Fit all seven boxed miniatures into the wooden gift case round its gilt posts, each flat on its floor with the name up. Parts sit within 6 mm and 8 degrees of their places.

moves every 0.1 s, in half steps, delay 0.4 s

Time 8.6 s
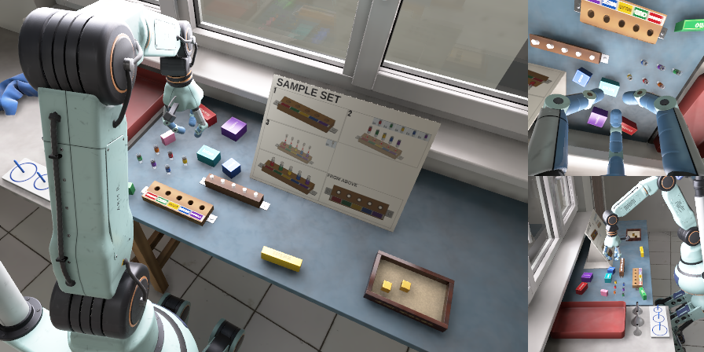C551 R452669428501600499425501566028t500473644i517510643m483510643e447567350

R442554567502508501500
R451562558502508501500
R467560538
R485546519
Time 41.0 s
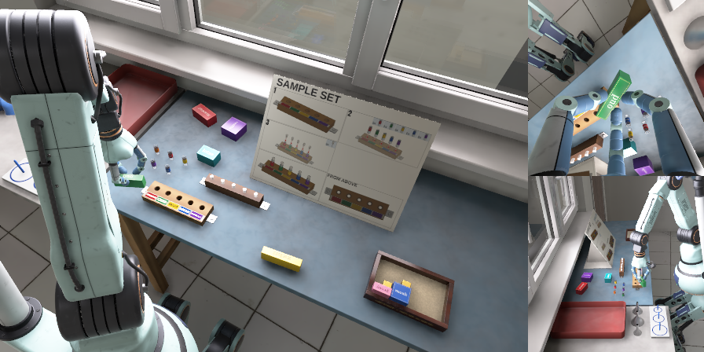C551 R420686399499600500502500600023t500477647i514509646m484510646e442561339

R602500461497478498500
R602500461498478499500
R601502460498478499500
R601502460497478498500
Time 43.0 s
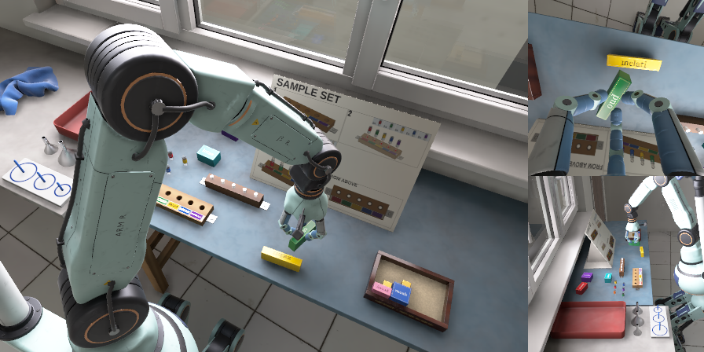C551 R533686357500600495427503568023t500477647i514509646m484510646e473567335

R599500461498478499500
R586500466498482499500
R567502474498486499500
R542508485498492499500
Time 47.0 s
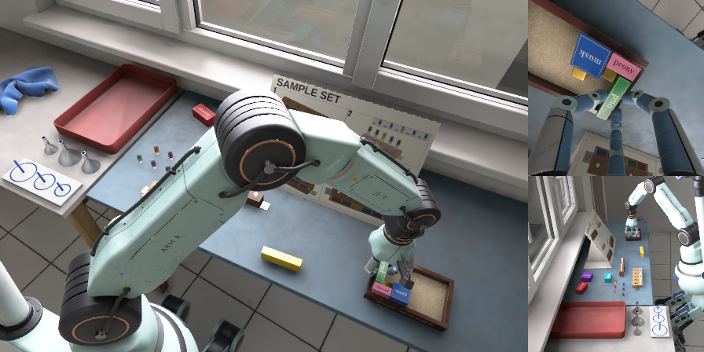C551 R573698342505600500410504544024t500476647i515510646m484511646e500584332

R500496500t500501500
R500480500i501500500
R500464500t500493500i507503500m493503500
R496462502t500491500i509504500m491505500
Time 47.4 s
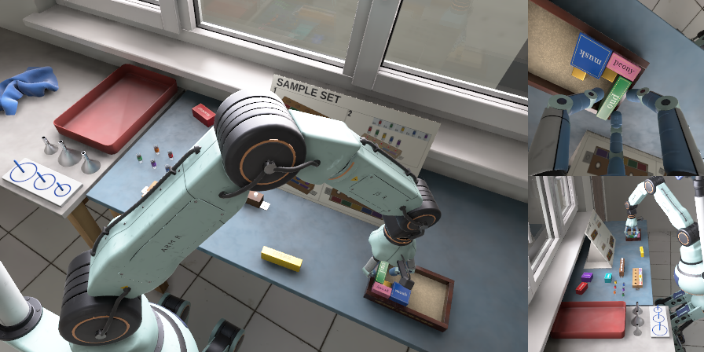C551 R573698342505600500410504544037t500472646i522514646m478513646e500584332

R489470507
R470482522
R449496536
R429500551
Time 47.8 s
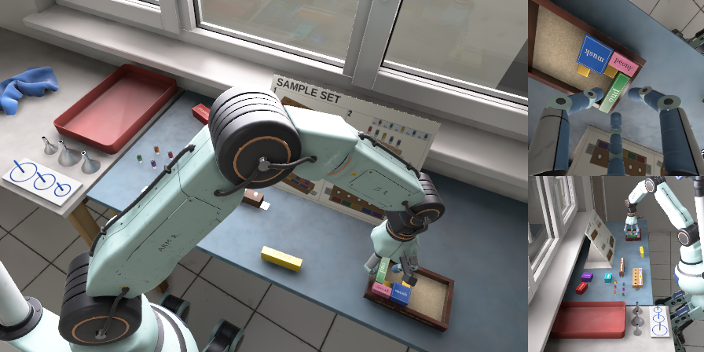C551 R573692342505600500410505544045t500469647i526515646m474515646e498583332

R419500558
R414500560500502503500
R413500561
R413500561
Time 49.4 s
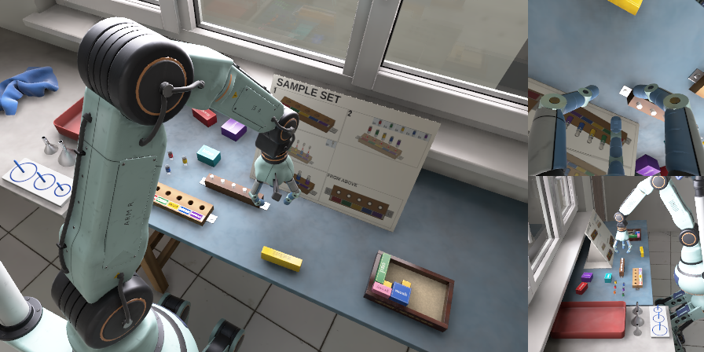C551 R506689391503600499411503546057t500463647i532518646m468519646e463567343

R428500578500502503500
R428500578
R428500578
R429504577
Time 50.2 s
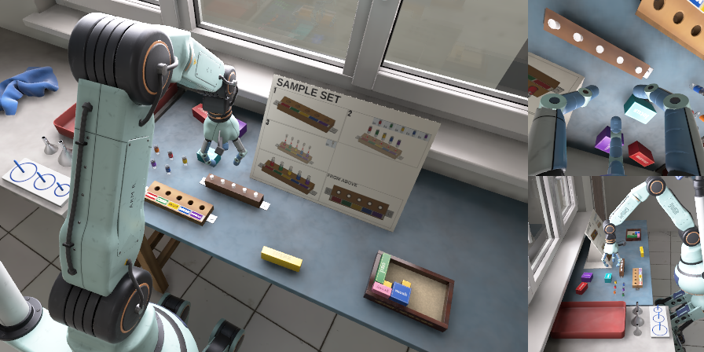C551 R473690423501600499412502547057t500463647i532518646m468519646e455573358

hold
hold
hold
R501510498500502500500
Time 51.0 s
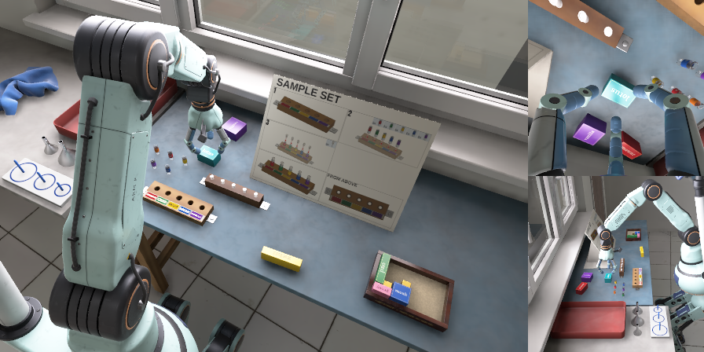C551 R465692432500600500412500548057t500463647i532518646m468519646e453577363

R500522500
R500514500
hold
hold
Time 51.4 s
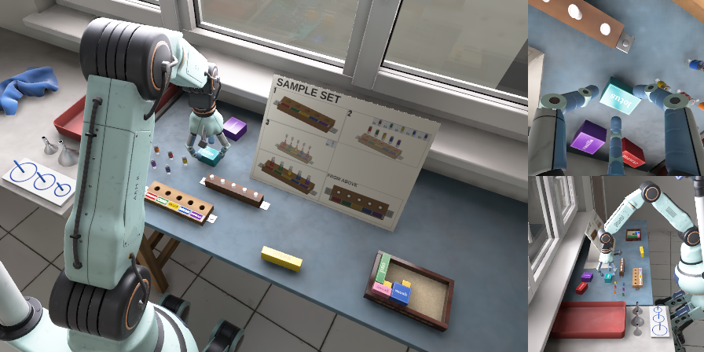C551 R465697432500600500413500549057t500463647i532518646m468519646e453578365

Rt500505500i496498500m504498500
hold
Rt500505500i496498500
Rt500505500i496498500m503498500
Rt500505500i496498500m503498500
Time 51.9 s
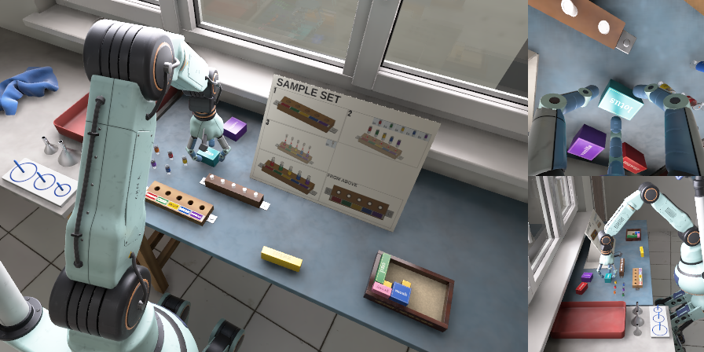C551 R465699432500600500413500549057t500464647i532518646m468519646e454580367

Rt500505500i496498500m503498500
Rt500505500i496498500m503498500
Rt500502499i497498499
Rt500503498i494497498m505497498
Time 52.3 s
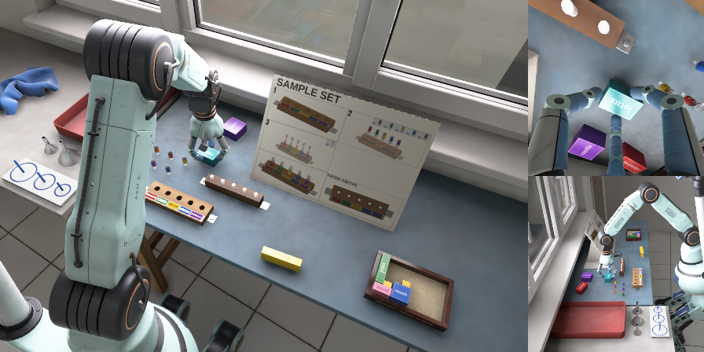C551 R465699432500600500413500549045t500471647i527515646m472516646e454580367

hold
Ri495498498
Rm505498499
hold
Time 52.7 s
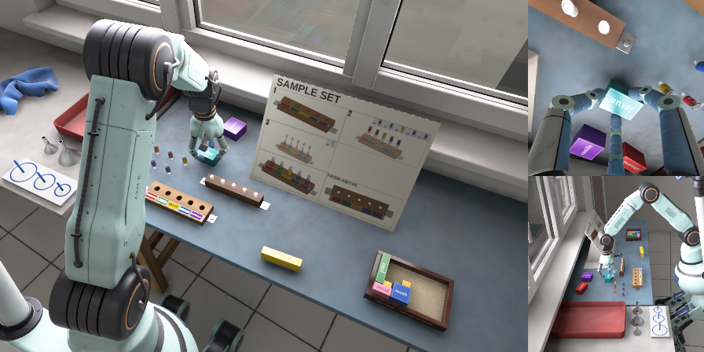C551 R465699432500600500413500549041t500473646i525514647m473515646e454580367

R500496500
R501480498
R504460498500502500500
R513440490500506500500
R523428480499510502500
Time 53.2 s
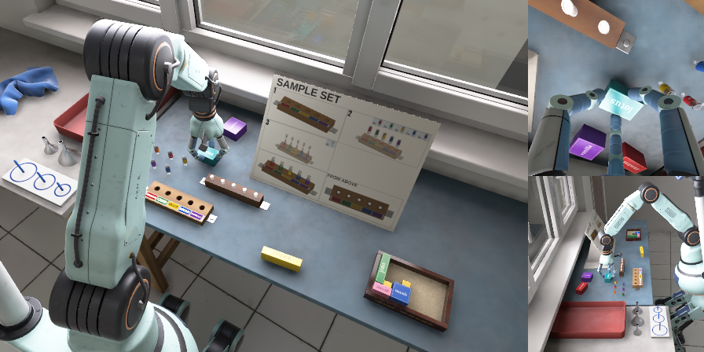C551 R465699432500600500413500549041t500474646i525514646m473515646e454580367

R543432465499516502500
R561448452499522502500
R573470440499526502500
R578486434497530500500
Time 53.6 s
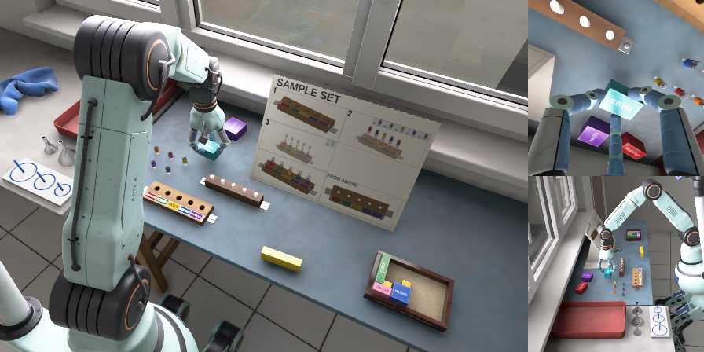C551 R468687429500600500415500552041t500474646i525514646m473515646e453574360

R582496432497532500500
R582500432498530499500
R580500434498530499500m506499498
R580500434497530500500
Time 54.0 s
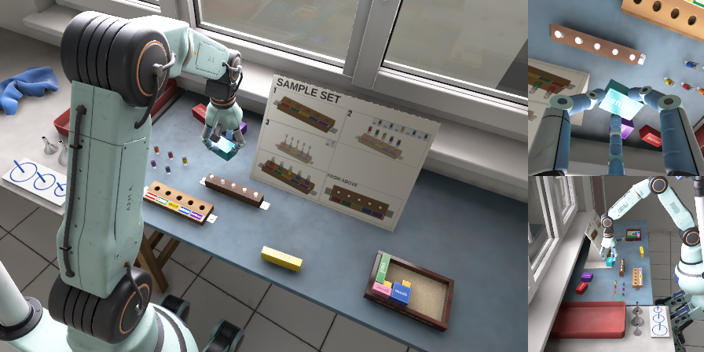C551 R483680417499600500426499567041t500474646i525514646m473515646e457569350

R582500435497530500500
R583500433497532500500
R582500432498532499500
R582500432498530499500
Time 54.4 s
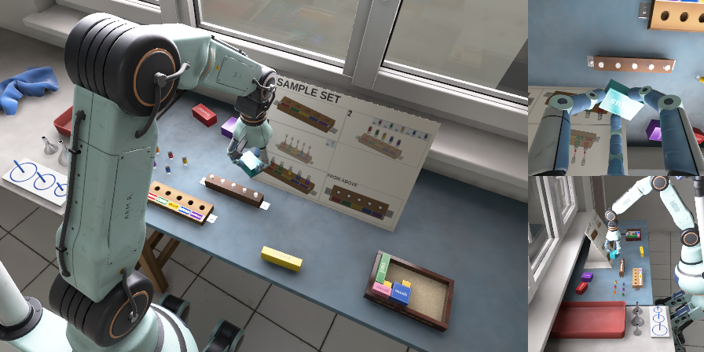C551 R501679403498600500444499583041t500474646i525514646m474515646e461567345

R582500432498530499500
R583500433497530500500
R583500433497532500500
R582500435498532499500
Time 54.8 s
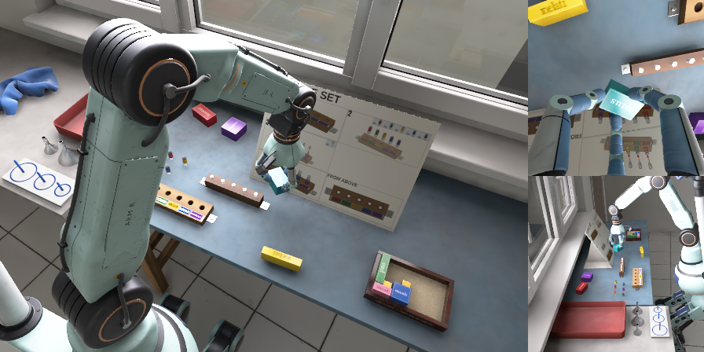C551 R519680389497600499464500593041t500474646i525514646m474516646e467568342

R582500432497530498500
R582500432497530500500
R582500435497530500500
R583500433497532500500
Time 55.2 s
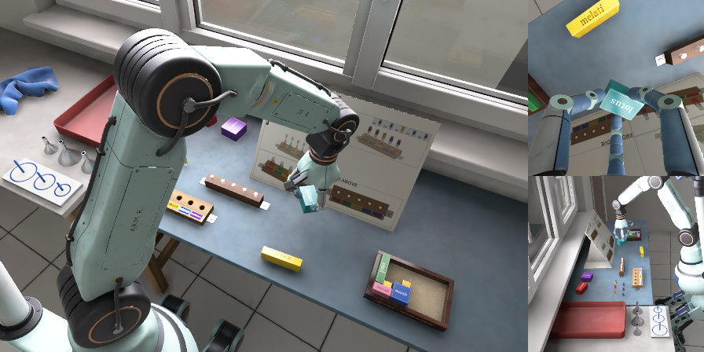C551 R535679376496600499484500599041t500474646i525514646m474516646e473569340

R580500434497530498500t500502500i494499498m505497498
R582500432497530498500
R580502434497530500500
R579504435497530500500
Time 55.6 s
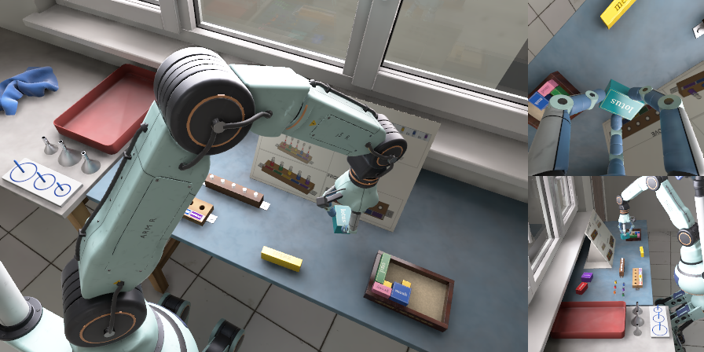C551 R554679362495600499507502600041t500474646i525514646m474516646e483574338

R570510443498526499500
R557514453498522499500
R535520472498514499500m506498499
R516524490
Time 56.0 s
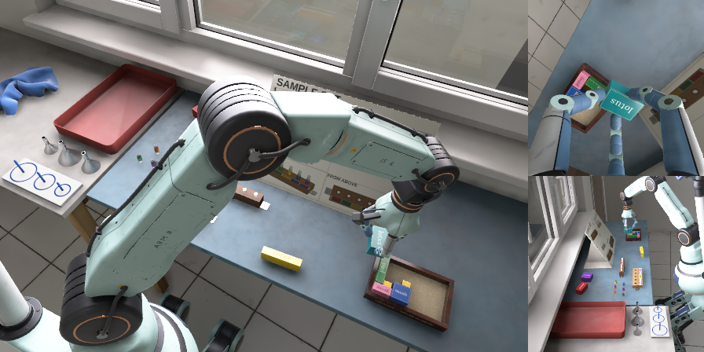C551 R572680347494600498530504595041t500474646i525514646m473515646e495580333

R504526498
R500524500
R500514500i495498499
Rm507499498
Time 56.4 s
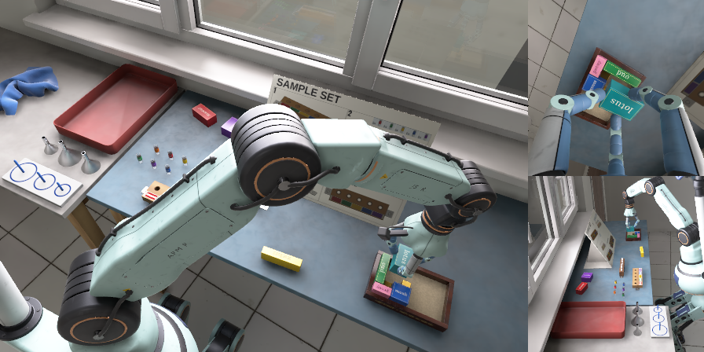C551 R582684339494600498543504590041t500474646i525515646m473515646e506589329

hold
hold
R497504500497500498500m506498498
R497508500494500495500
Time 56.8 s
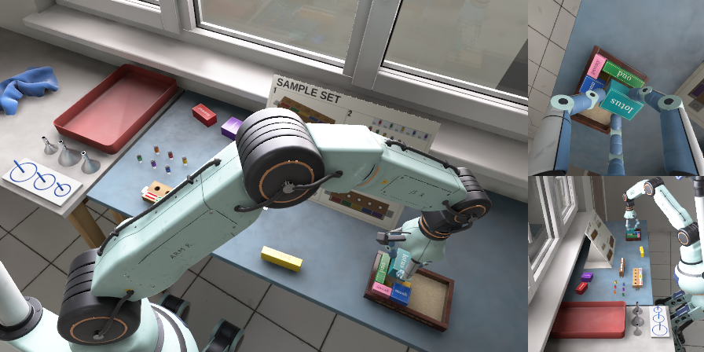C551 R582687339495600498543504590041t500474646i525515646m474515646e507590329

R499510502
R500512500
R498514499
R498512499
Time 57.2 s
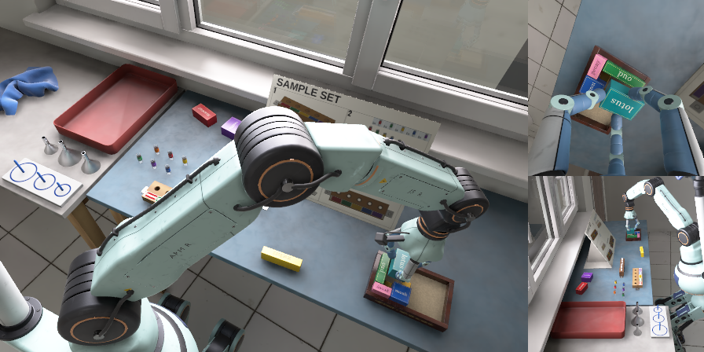C551 R582688339496600496543505590041t500474646i525514646m474516646e506589330

R500510500i494499498m505497498
R500508500
R500506500
R500506500m506498498
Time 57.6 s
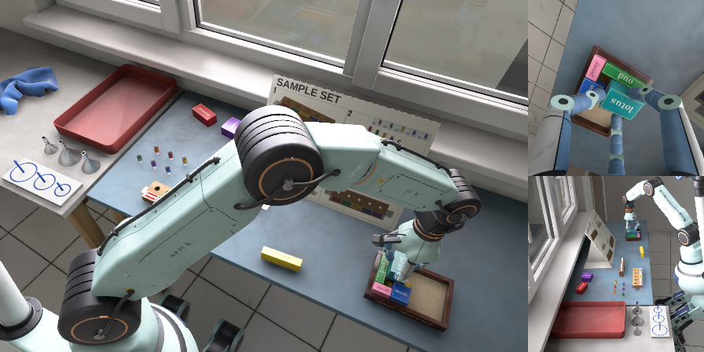C551 R582691339497600495543506590041t500474646i525514646m474516646e506590331

R502504501
R500504503
R500508503
R500512500
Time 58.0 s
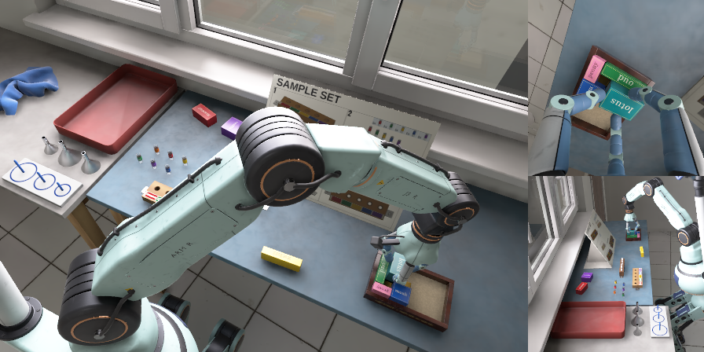C551 R582692339497600495543506590041t500474646i525515646m474515646e507591331

R500510500
hold
hold
hold
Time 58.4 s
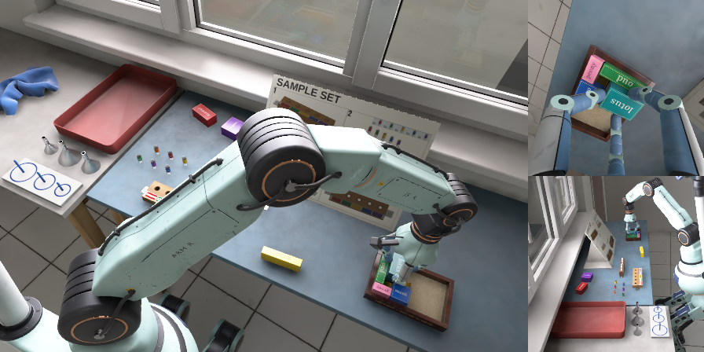C551 R582694339497600495543506590041t500474646i525515646m474515646e507591331

Rt500501499i497499499m503499499
Rt500499500i499500500m501500500
Rt500498500i502501500m498501500
Rt500496500i504502500m497502500
Rt500496500i504503500m496502500
Rt500495500i502502500m498501500
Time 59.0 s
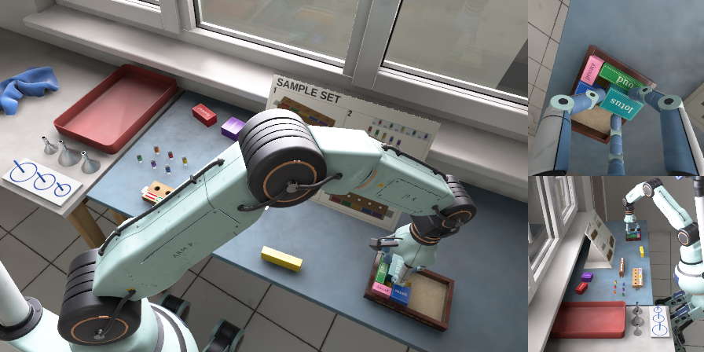C551 R582695339497600495543506590041t500474646i525514646m474515646e507592331

Rt500496500i501501500m500500501
hold
R500494500
R500480500
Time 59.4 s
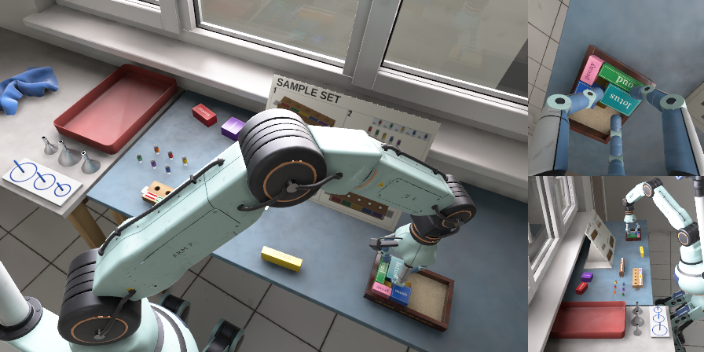C551 R582695339497600495543506590048t500470646i528516646m471517646e507592331

R493472505500502500500t500497500i503501500m498502500
R479474514500506500500
R458482528501514498500
R434488545502522497500
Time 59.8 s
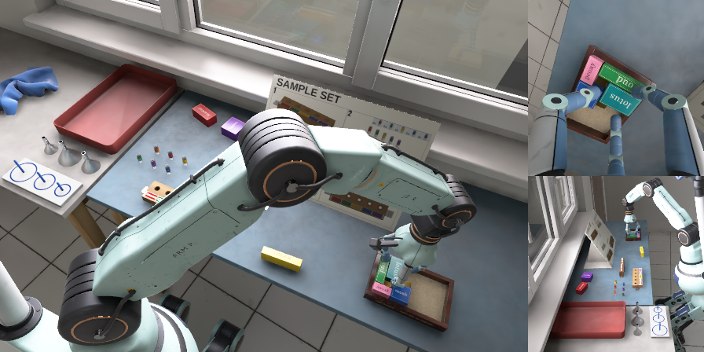C551 R582694339497600495543506590052t500466646i529517646m470517647e507591331

R417494557502526497500
R409498561501530498500
R409498561501530498500
R410498562501530498500
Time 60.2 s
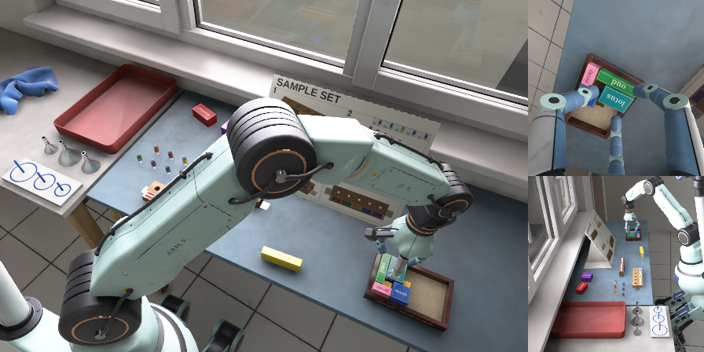C551 R575689343498600496549505587057t500463646i532518646m468518647e499584333

R410500562503530500500
R409500561504530498500
R409500561504530498500
R408500562503530500500
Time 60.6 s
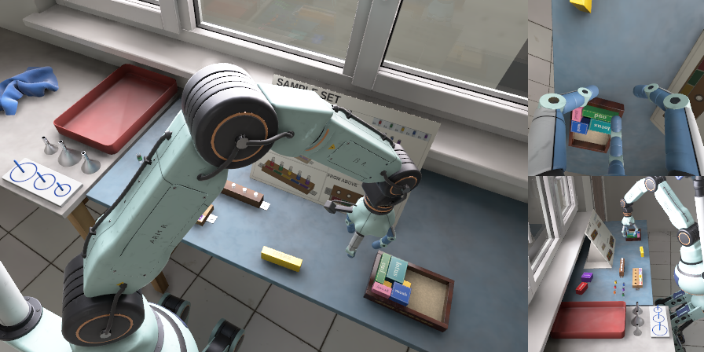C551 R556688356500600498567502574058t500463646i532518646m468519647e486575337

R410500562503528500500
R410500562503530500500
R410500562504530501500
R408500562506530499500
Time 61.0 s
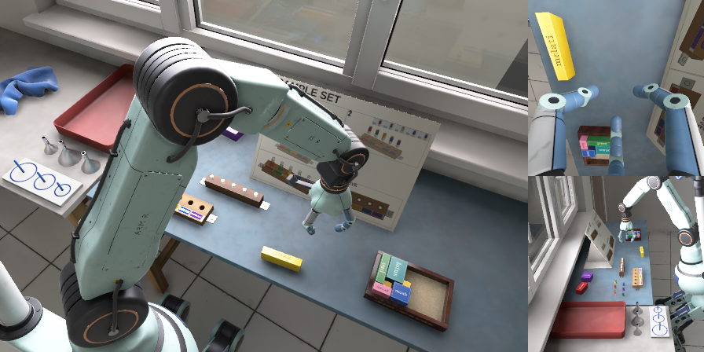C551 R536688369501600500582499557058t500463646i532518646m468519647e474570340

R410500562506530499500
R409500563504530501500
R412500566504530501500
R415500568504530501500
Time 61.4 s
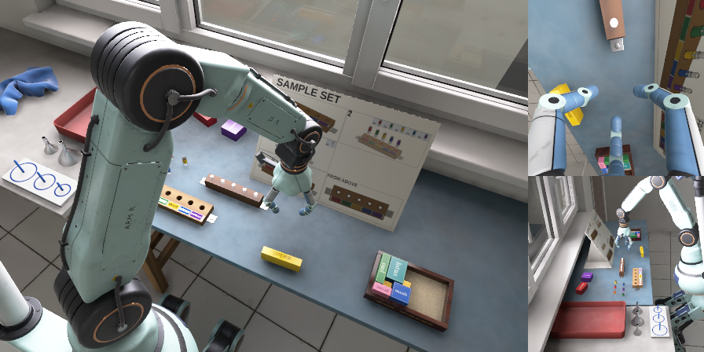C551 R518688381502600501592498539058t500463646i532518646m468519647e466567341

R420500575504532501500
R426500581506532499500
R431500588506532499500
R437500593506532502500
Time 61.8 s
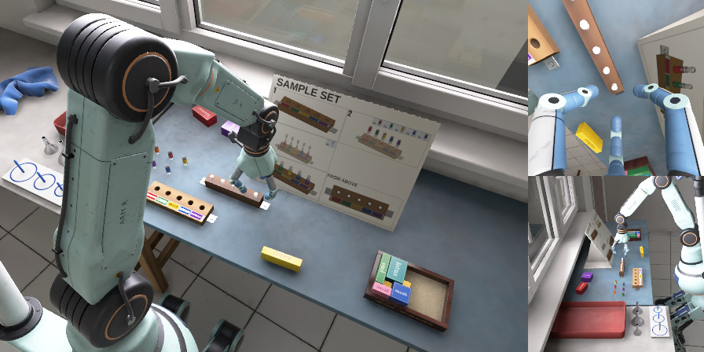C551 R498688395503600503598496518058t500463646i532518646m468519647e459565342

R444502596506532502500
R452500600507530501500
R458500602507530501500
R462500603506530502500
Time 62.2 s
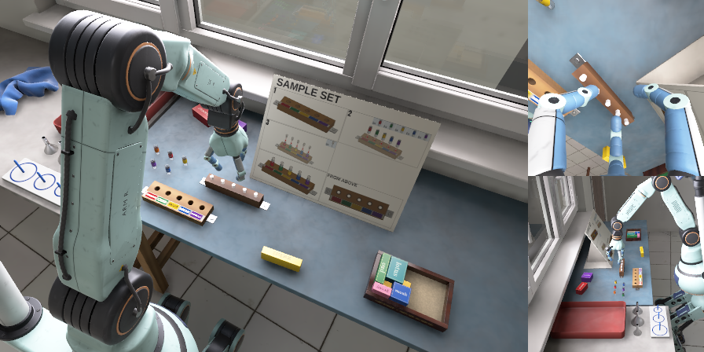C551 R480688414505600506599495491058t500463646i532518646m468519647e455568350

R463502605506530502500
R464502604507530501500
R464500604507530501500
R464500604507530501500
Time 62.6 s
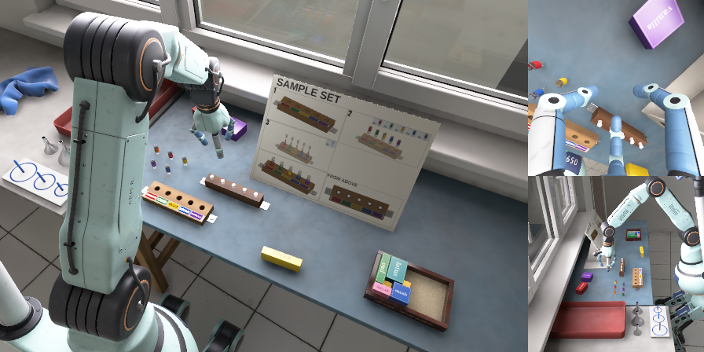C551 R469688435506599508595497468058t500463646i532518646m468519647e452576363

R465502605507530501500
R466504601507528501500
R470506583506522502500
R480510558504516501500
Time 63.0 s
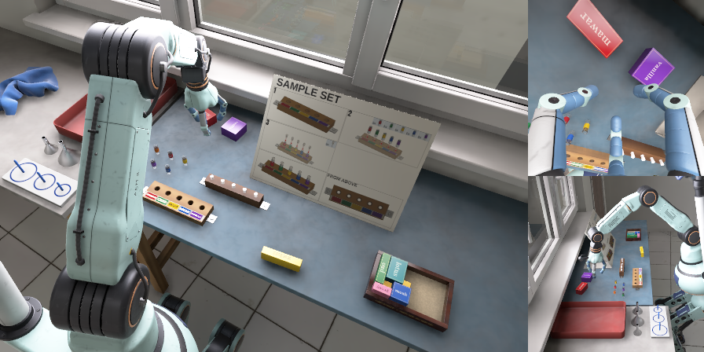C551 R461688458507599510585499447058t500463646i532518646m468519647e449588376

R488510534503510500500
R497506513
hold
hold
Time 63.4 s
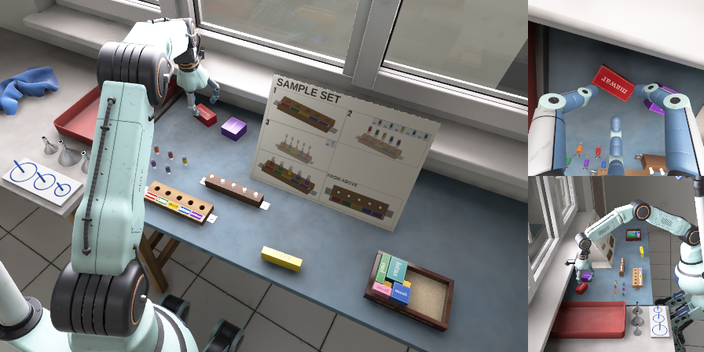C551 R454689476508599512575502433058t500463646i532518646m468519647e446600385

hold
R499514502
R499530502
R499536502500498500500
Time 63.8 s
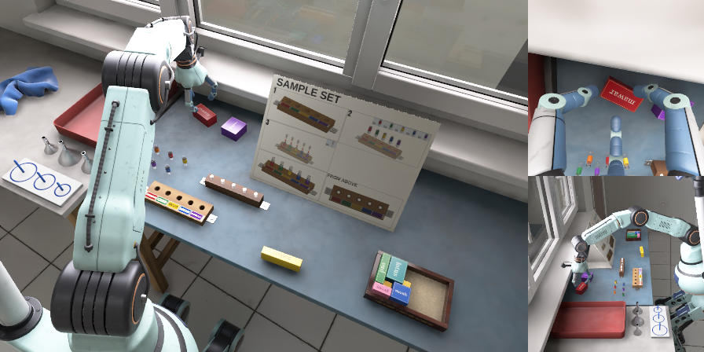C551 R452690480509599512571502430058t500463646i532518646m468519647e445606388

R502534501
R500532500
R500528500
R500516500
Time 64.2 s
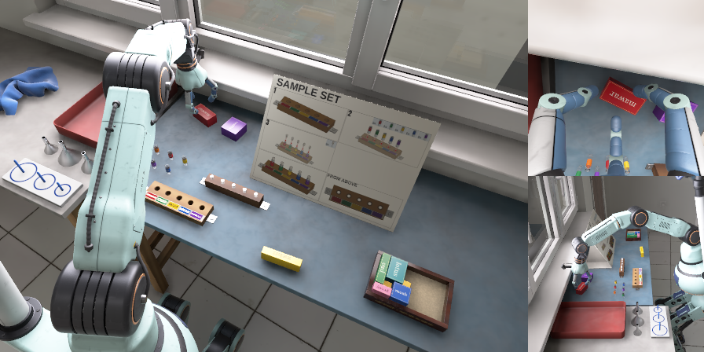C551 R452694480509599512572502430058t500463646i532518646m468519647e445607389

hold
hold
R500500500t500505500i496498500m505497500
hold
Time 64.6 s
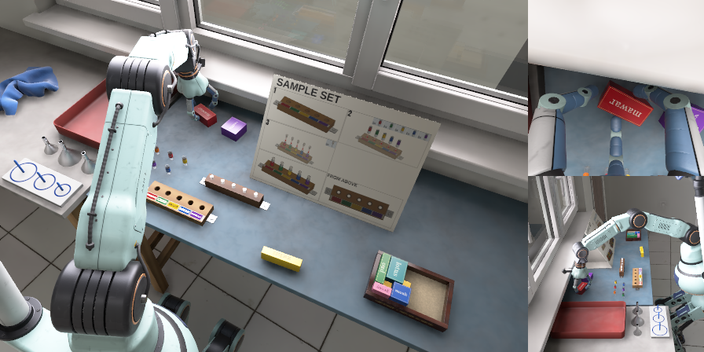C551 R452700481509599512572502431058t500463646i532518646m468519647e445610390

Rt500505500i496498500m505497500
Rt500504500i496498500m505497499
Rt500504500i496498500m505497499
Rt500504500i499500500m501500500
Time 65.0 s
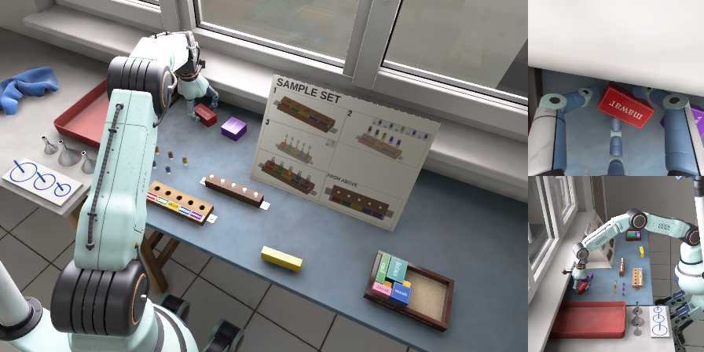C551 R452701480509599513572502431051t500467646i530517646m471517647e445610391

Rt500501500i499500500m501499500
Rt500503499i495497498m506497498
Ri493496498m507496498
Rt500504499m507496498
hold
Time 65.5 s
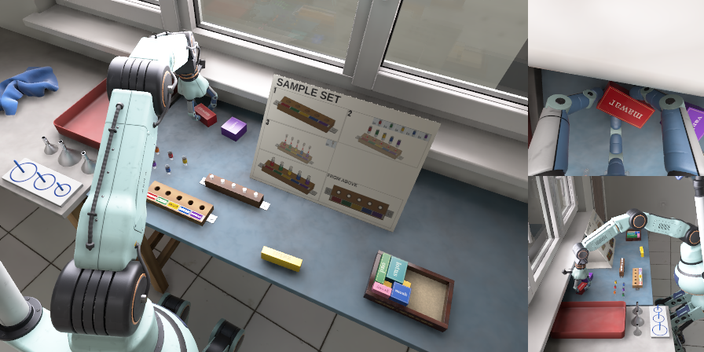C551 R452701480509599513572502431044t500471647i527516647m474515647e445610391

hold
R500480500
R501456496500498500500
R505438481498492499500
R510434465497484498500
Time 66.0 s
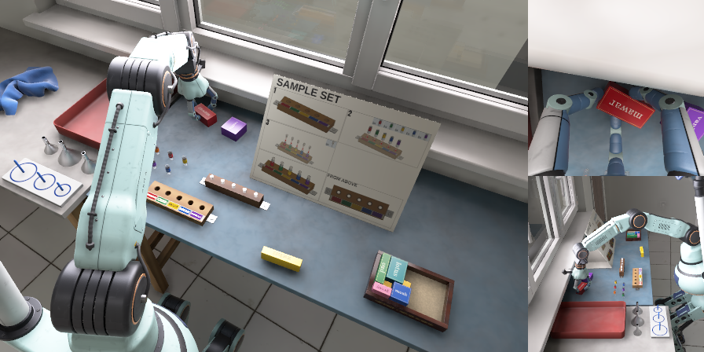C551 R452701480509599513572502431042t500471646i527515646m475514647e445610391

R520444439496472499500
R527462417493462499500
R530482404491456498500
R529494398491452498500
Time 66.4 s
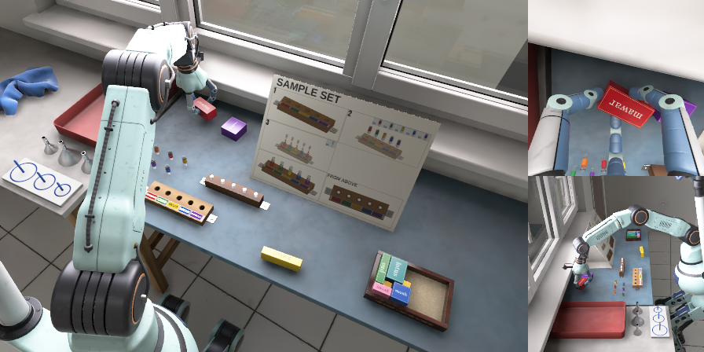C551 R453690477509599512576501435042t500471646i527515646m475514647e445601386

R530500394491450498500m507498498
R533500394491452498500
R532500395491452498500
R532500395491452498500
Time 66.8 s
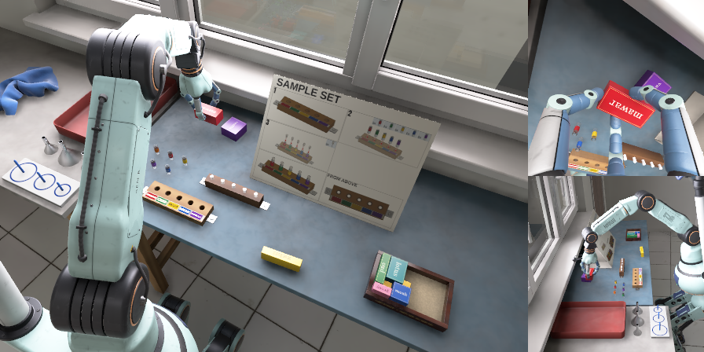C551 R459684460507599511591498458042t500471646i527515646m475514647e448588376

R533500394490450500500
R535498395490450500500
R542500398492450501500
R548500400492448501500
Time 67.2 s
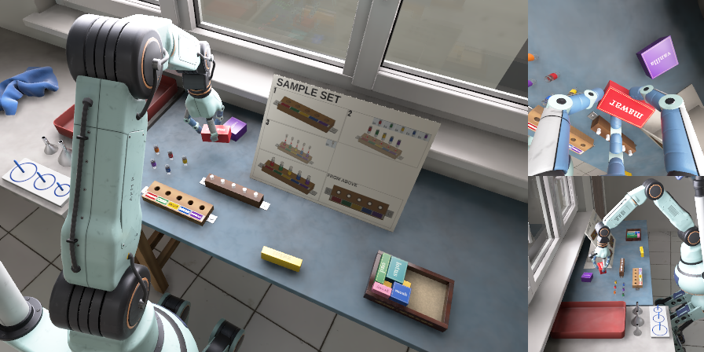C551 R467685434505600508600495499042t500472646i527515646m475514647e452573358

R558500408492448501500
R565500414492448501500
R573500420493448502500
R580500428493450502500
